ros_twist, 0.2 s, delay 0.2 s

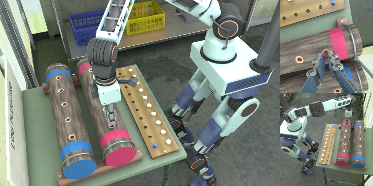R 543 160 174, 0 0 -100, -1 100 0, 11. Base. Camera 646 746 887, -24 -66 -71, -94 34 0

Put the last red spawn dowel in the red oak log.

twist: {linear: {x: -0.005, y: 0.001, z: -0.042}, angular: {x: 0.00, y: 0.00, z: 0.00}}
gripper: {position: 0.008}
cmd_vel: {linear: {x: 0.000, y: 0.000}, angular: {z: 0.00}}
